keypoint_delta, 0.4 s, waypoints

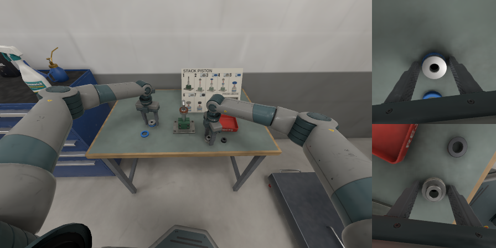R 137 623 489, 0 100 0, 27 0 -96, 62. L -227 624 623, 0 100 0, 99 0 -15, 64. Base. Head 8 45. Camera 1418, 0 71 70, 100 0 0

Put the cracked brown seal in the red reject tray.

R500496500498500510502500490 L500498500506500499494500501 B501500500 E500500
